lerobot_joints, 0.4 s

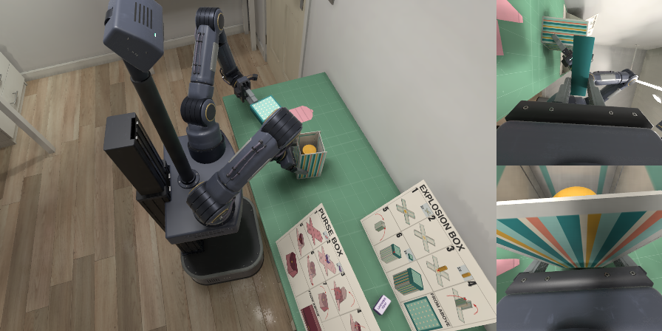R joints -31 61 10 120 57 -58 -32, 448 25 61, 73 0 -68, -1 -100 0, 105. L joints 56 34 -9 115 47 93 -77, 299 290 181, 34 -94 -6, 2 -5 100, 31. Torso joints 535. Base. Camera 172 -635 1154, 4 53 -85, 98 -17 -6
{"right_j1.pos": -30.6, "right_j2.pos": 61.2, "right_j3.pos": 10.1, "right_j4.pos": 119.8, "right_j5.pos": 56.9, "right_j6.pos": -57.9, "right_j7.pos": -31.7, "right_grip.pos": 96, "left_j1.pos": 55.5, "left_j2.pos": 33.9, "left_j3.pos": -8.7, "left_j4.pos": 115.0, "left_j5.pos": 46.8, "left_j6.pos": 92.8, "left_j7.pos": -76.8, "left_grip.pos": 28, "t1.pos": 535.3, "forward.pos": 0.0, "left.pos": 0.0, "turn_left.pos": 0.0}

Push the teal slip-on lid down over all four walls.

{"right_j1.pos": -30.6, "right_j2.pos": 61.2, "right_j3.pos": 10.1, "right_j4.pos": 119.7, "right_j5.pos": 56.9, "right_j6.pos": -57.7, "right_j7.pos": -31.9, "right_grip.pos": 93, "left_j1.pos": 42.1, "left_j2.pos": 28.7, "left_j3.pos": -2.3, "left_j4.pos": 114.4, "left_j5.pos": 51.1, "left_j6.pos": 88.9, "left_j7.pos": -63.5, "left_grip.pos": 26, "t1.pos": 535.2, "forward.pos": 0.1, "left.pos": 0.0, "turn_left.pos": 0.0}
